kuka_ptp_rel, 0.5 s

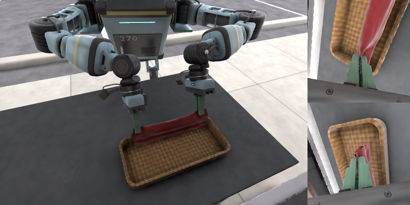R joints 127 14 -99 80 -112 67 146, 667 -20 114, 52 9 -85, -81 -26 -52, 3. L joints 127 43 -99 107 61 -77 -5, 608 217 116, 52 10 -85, -81 -25 -53, 3. Torso joints 346. Base. Camera 969 -2 552, -69 8 -72, 9 100 2

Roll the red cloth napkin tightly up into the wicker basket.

R: PTP_REL {A1 -5.76, A2 -7.78, A3 -1.09, A4 -19.56, A5 1.42, A6 -7.33, A7 -11.21}
R: GRIP(0.0)
L: PTP_REL {A1 -5.61, A2 -4.45, A3 -0.90, A4 -12.98, A5 -2.93, A6 7.12, A7 -3.96}
L: GRIP(0.3)
SET_torso({t1 3.3})
